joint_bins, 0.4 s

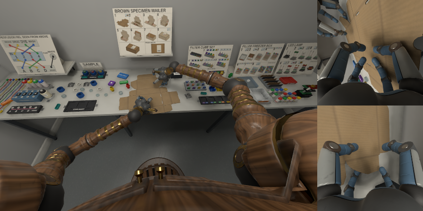R joints 38 70 -95 78 67 -44 88, 905 -117 50, 49 37 -79, 69 -72 9, 99, tips 0 -59 179, 59 0 179, 0 60 179, -59 1 178. L joints 59 42 -114 122 -6 -66 102, 650 23 31, 77 -24 -59, -61 -54 -58, 38, tips 0 26 176, 31 0 179, 0 -31 179, -27 -5 177. Torso joints 380. Base. Head -8 56. Camera 106 -11 763, 56 -8 -83, -14 -99 0

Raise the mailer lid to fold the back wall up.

118 127 129 128 119 126 142 130 128 128 128 128 128 128 128 128 128 128 128 128 128 128 128 128 128 128 128 68 128 132 130 128 128 128 128 128 128 125 132 129 128 128 128 128 128 128
